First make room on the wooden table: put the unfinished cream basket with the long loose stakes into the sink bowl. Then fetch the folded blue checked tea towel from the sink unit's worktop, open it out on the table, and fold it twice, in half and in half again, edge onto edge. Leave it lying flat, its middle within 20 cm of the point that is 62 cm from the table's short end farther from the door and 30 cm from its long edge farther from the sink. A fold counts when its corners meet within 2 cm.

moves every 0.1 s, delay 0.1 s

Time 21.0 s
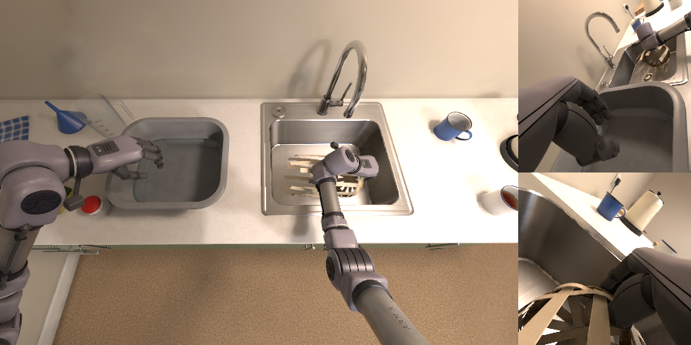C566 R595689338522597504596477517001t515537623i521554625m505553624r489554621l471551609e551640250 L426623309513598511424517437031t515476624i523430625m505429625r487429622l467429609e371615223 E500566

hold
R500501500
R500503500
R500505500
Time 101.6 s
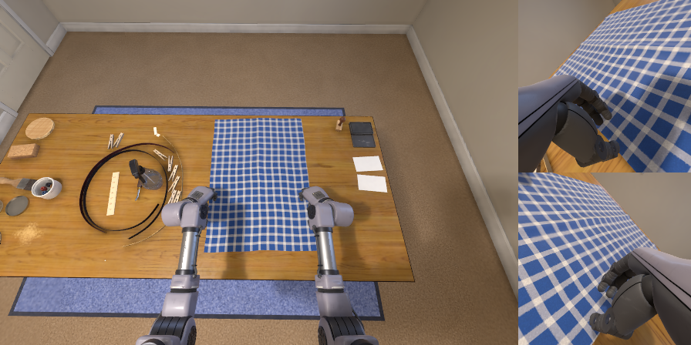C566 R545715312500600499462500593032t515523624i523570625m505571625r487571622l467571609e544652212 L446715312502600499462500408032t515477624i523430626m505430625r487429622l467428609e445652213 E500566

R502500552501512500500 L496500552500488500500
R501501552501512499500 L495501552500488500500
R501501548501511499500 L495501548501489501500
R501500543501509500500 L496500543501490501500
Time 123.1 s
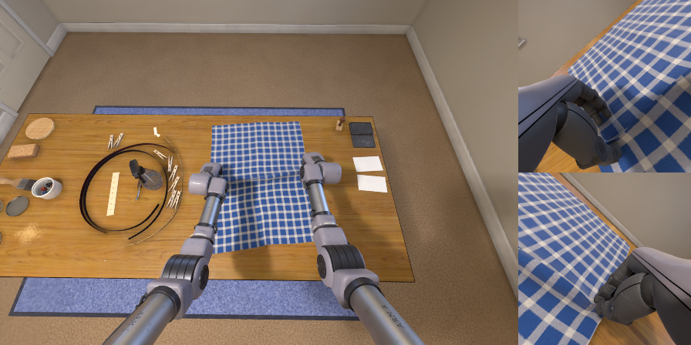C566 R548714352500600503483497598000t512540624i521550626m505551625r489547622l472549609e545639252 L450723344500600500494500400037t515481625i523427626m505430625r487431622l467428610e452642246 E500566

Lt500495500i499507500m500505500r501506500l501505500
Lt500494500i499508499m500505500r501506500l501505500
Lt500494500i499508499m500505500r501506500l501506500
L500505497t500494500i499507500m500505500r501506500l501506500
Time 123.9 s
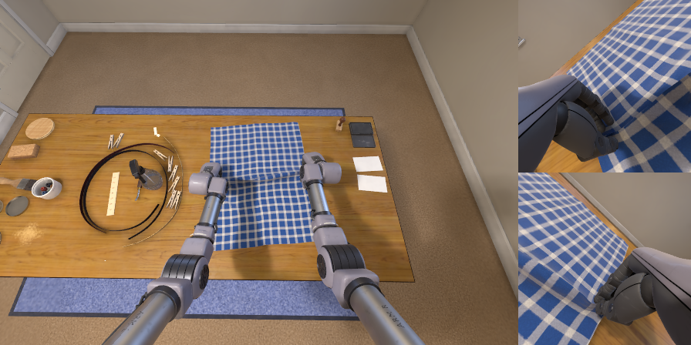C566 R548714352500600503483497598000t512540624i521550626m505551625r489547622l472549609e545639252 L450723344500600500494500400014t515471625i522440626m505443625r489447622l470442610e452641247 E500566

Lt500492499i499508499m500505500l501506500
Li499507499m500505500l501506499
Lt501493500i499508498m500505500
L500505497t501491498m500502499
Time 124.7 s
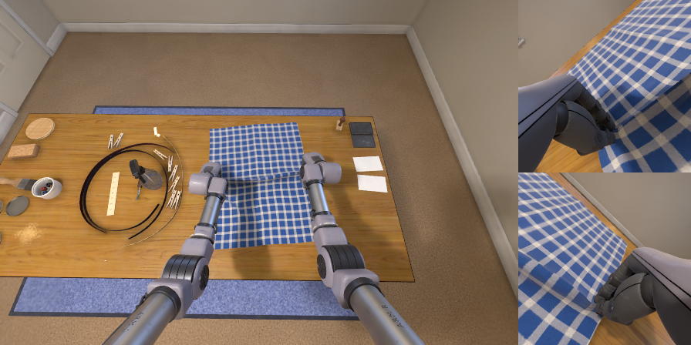C566 R548714352500600503483497598000t512540624i521550626m505551625r489547622l472549609e545639252 L450723344500600500494500400000t513463625i521448626m505449626r489453622l472452609e452642246 E500566

hold
Li498525488
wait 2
R500498500500499500500 L500497499500500500500
R500496501500497500500 L500490500501501500500
R499493503500495500500 L501482502502502500500
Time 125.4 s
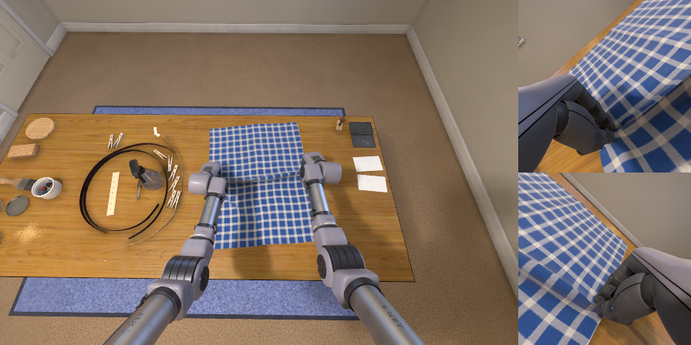C566 R548714352500600503482497598000t512540624i521550626m505551625r489547622l472549609e545639252 L450721344500600500494500400000t513462624i521449626m505449626r489453622l472452609e452642246 E500566

R499491504501494500500 L501477503502503500500t507461479
R499492504501495500500 L501479504502503500500
R499495502500497500500 L500484502
R499497502500498500500 L500491501501501500500
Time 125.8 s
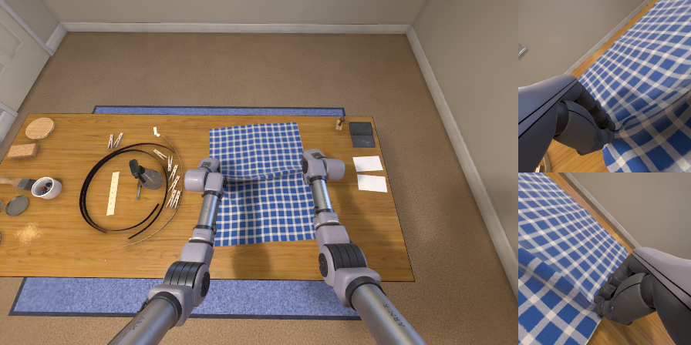C566 R547711353500600503474497597000t512540624i521550626m505551625r489547622l472549609e546638253 L450713345500600503490503401000t513462624i521449626m505449626r489453622l472452609e453643243 E500566

hold
hold
hold
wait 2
R500494500 L500493503500501500500
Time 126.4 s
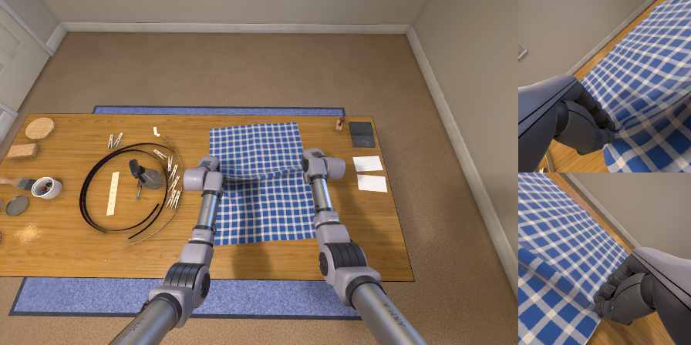C566 R547710354500600503473497596000t512540624i521550626m505551625r489547622l472549609e546638253 L450711345500600504489504401000t513462624i521449626m505449626r489453622l472452609e453644242 E500566

R499486501501500500500 L500485507501502500500
R498476503502501500500 L499474512501504501500
R497468503502501499500 L499467515501506501500
R497460504502500499500 L499458519503508500500
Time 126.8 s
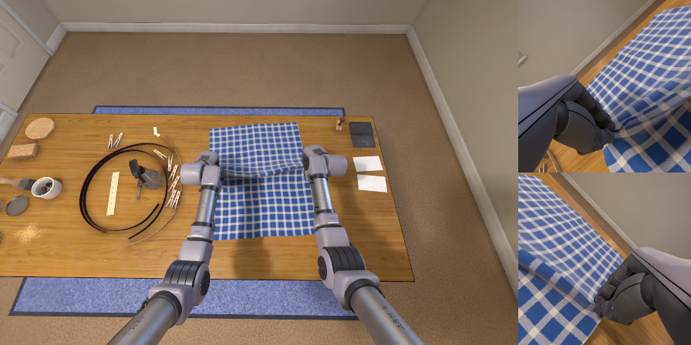C566 R547703354500600505474495596000t512540624i521550626m505551625r489547622l472549609e545639251 L450703349499600505485504401000t513462624i521449626m505449626r489453622l472452609e453643244 E500566

R497455505503500500500 L499453520503508500500
R497454508504499500500 L500453519503507500500
R498454510504498500500 L500453518504506500500
R499452513505497500500 L500451517505505501500
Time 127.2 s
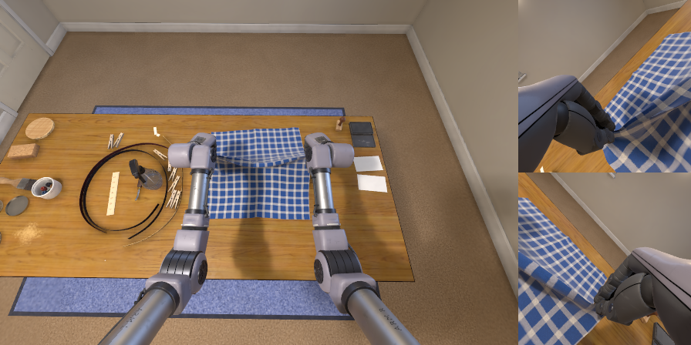C566 R545683357501599511473490596000t512540624i521550626m505551625r489547622l472549609e543640249 L450683357500600510474509404000t513462624i521449626m505449626r489453622l472452609e451640249 E500566

R500452515505497499500 L500451516505505501500
R501452517505496499500 L501452517506504500500
R500454519505496500500 L500454520506503500500
R500454523506497500500 L500455523506503501500
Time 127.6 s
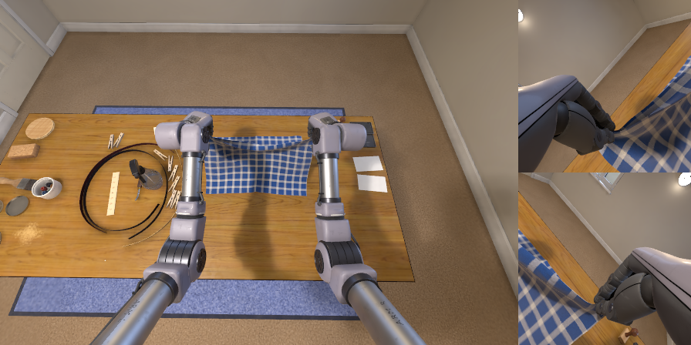C566 R545664363501598517469484594000t512540624i521550626m505551625r489547622l472549609e543637255 L450664364500598517468516407000t513461624i521449626m505449626r489453622l472452609e451636256 E500566

R500458526507497499500 L500458526506503501500
R500463527506497499500 L500463527506503500500
R500468526505498500500 L500468525506502500500
R500477520504499500500 L499477520504501500500
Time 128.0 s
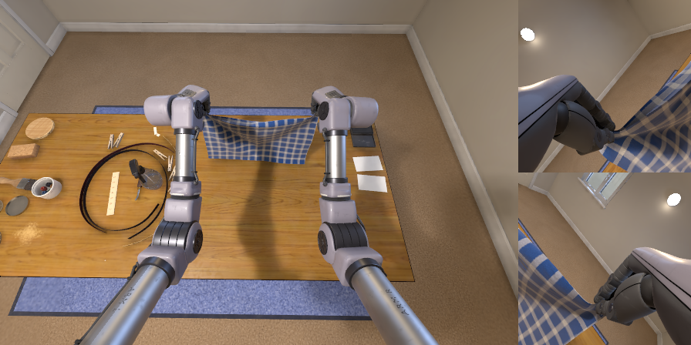C566 R545644376501596527464475590000t512540624i521550626m505551625r489547622l472549609e544629265 L450644377500596527463525411000t513461624i521449626m505449626r489453622l472452609e450628266 E500566

R500486512503500500500 L500486513503501500500
R500494505502500500500 L500494505
L500498501
hold
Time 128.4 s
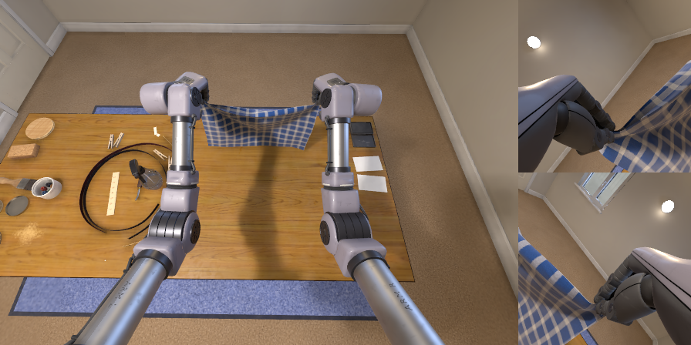C566 R545638381501595531463472589000t512540624i521550626m505551625r489547622l472549609e545624270 L450638382500595531462528412000t513461624i521449626m505449626r489453622l472452609e449623271 E500566

hold
hold
hold
hold
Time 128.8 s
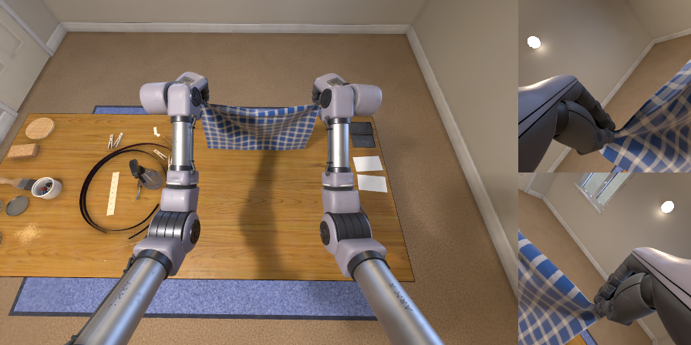C566 R545638381501595531463471589000t512540624i521550626m505551625r489547622l472549609e545624269 L450638382500595531462529412000t513461624i521449626m505449626r489453622l472452609e449623271 E500566

hold
hold
hold
hold
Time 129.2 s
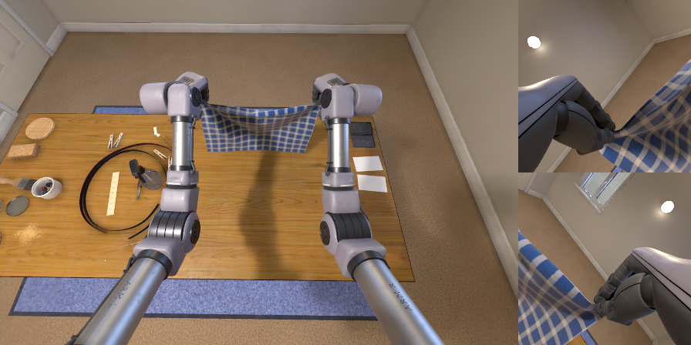C566 R545638381501595531463471589000t512540624i521550626m505551625r489547622l472549609e545624269 L450638382500595531462529412000t513461624i521449626m505449626r489453622l472452609e449623271 E500566

hold
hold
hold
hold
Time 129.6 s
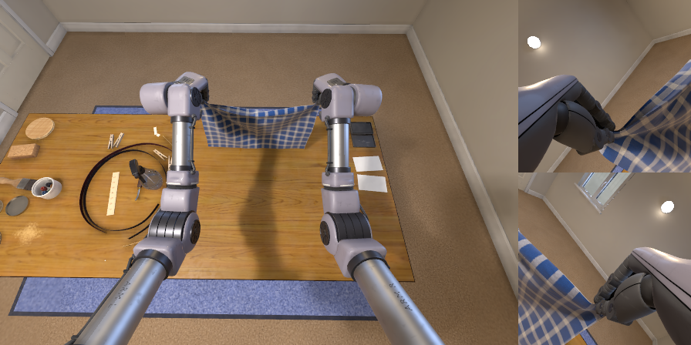C566 R545639381501595531463471589000t512540624i521550626m505551625r489547622l472549609e545624269 L450638382500595531462529412000t513461624i521449626m505449626r489453622l472452609e449623271 E500566

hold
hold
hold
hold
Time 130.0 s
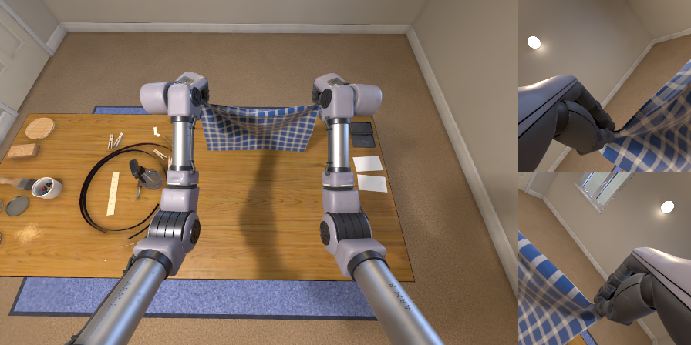C566 R545638381501595531463471589000t512540624i521550626m505551625r489547622l472549609e545624269 L450638382500595531462529412000t513461624i521449626m505449626r489453622l472452609e449623271 E500566

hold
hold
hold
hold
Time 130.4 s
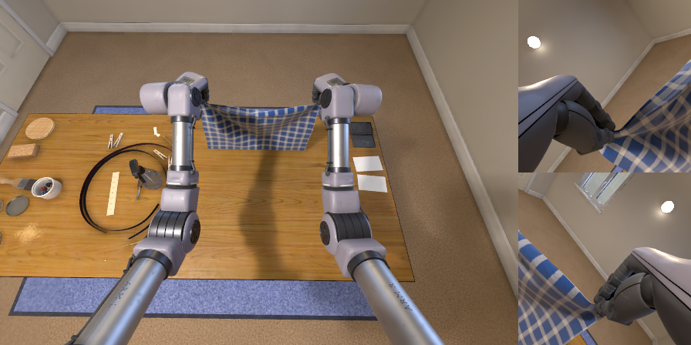C566 R545638381501595531463471589000t512540624i521550626m505551625r489547622l472549609e545624269 L450638382500595531462529412000t513461624i521449626m505449626r489453622l472452609e449623271 E500566

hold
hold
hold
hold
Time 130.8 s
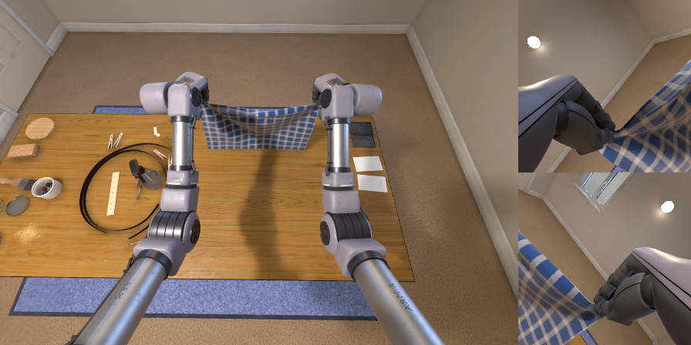C566 R545638381501595531463471589000t512540624i521550626m505551625r489547622l472549609e545624269 L450638382500595531462529412000t513461624i521449626m505449626r489453622l472452609e449623271 E500566

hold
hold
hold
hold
R501504496 L500506496
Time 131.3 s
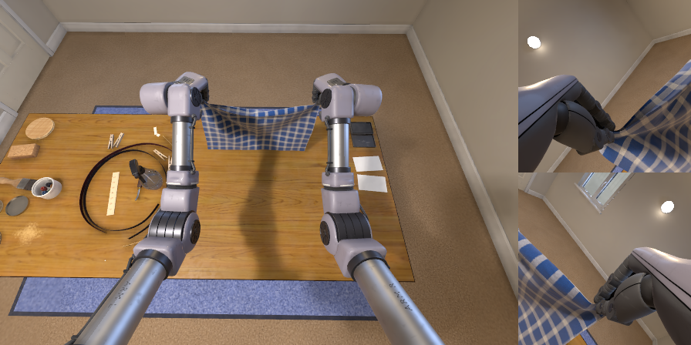C566 R545638381501595531463471589000t512540624i521550626m505551625r489547622l472549609e545624269 L450638382500595531462529412000t513461624i521449626m505449626r489453622l472452609e449623271 E500566

R501510491500499500500 L499513491500501501500
R502520483500498500500 L498524483500502501500
R503526477500498499500 L497531477
R503531469500497499500 L497535469500502500500
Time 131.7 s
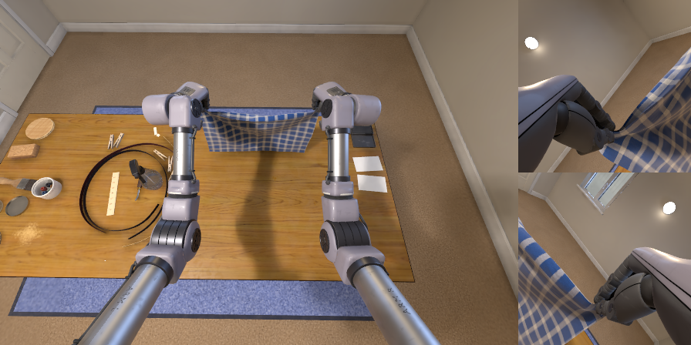C566 R546643377500595531462471588000t512540624i521550626m505551625r489547622l472549609e546628265 L450644378500595531460528413000t513461624i521449626m505449626r489453622l472452609e449628266 E500566

R502533463501497499500 L498536464501503501500
R502533459501498500500 L498535460501503501500
R501531457501498500500 L499531458501502501500
R500530456501497499500 L499530457502502501500
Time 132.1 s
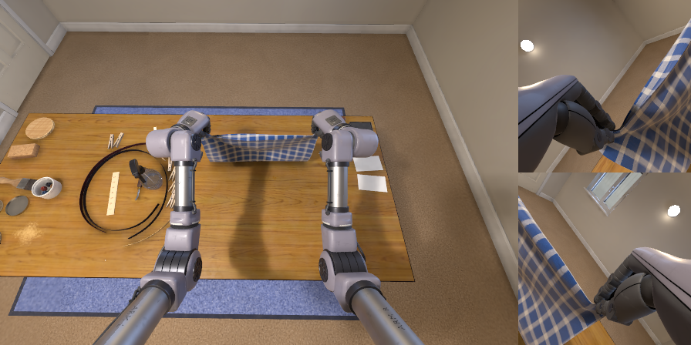C566 R547657361500595532458471586000t512540624i521550626m505551625r489547622l472549609e546640250 L449659363500595532457529414000t513461624i521449626m505449626r489453622l472452609e448640251 E500566

R500531456502497499500 L500530457502502501500
R500531457503498499500 L500530458502503501500
R500533456503497499500 L500531458503503501500
R500534457504496499500 L499533458504503501500
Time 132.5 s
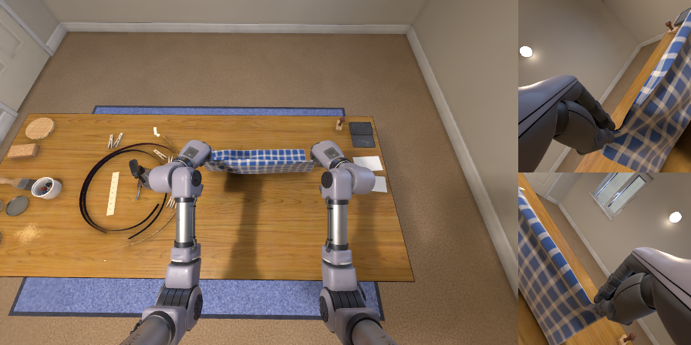C566 R547672340500593536454468583000t512541624i521550626m505551625r489547622l472549609e546649228 L449674342500593536453531417000t513461624i521449626m505449626r489453622l472452609e448649230 E500566

R500534458505496498500 L500534459505504501500
R500534459506496498500 L500534460506504502500
R500535459506496499500 L499534460506504502500
R501536458506496498500 L500534459507504502500
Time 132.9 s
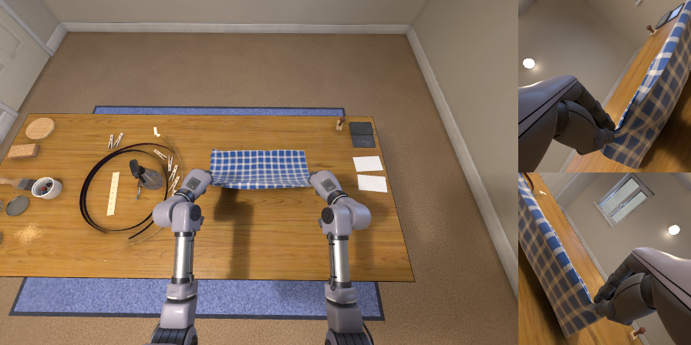C566 R546687321500590544449463577000t512541624i521550626m505551625r489547622l472549609e548652206 L449689324500590543448537423000t513461624i521449626m505449626r489453622l472452609e447652208 E500566

R500536459507496497500 L499534460508505503500
R500535459508495497500 L499534460508505503500
R500535459509495498500 L499533460508505503500
R501530462508496498500 L500529463508504502500
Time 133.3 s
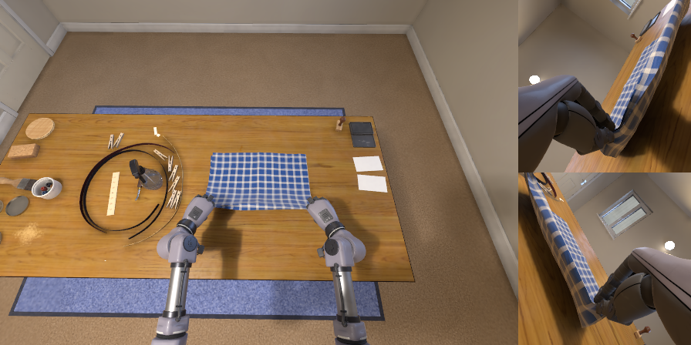C566 R546703303501584553442457569000t512541624i521550626m505551625r489547622l472549609e552650187 L448703306500584554441543432000t513461624i521449626m505449626r489453622l472452609e442651190 E500566

R501527465508496498500 L500526465507504502500
R500523467507496498500 L499522467507503502500
R500519469506497499500 L500518469507503501500
R499516472506498500500 L500515472505502501500
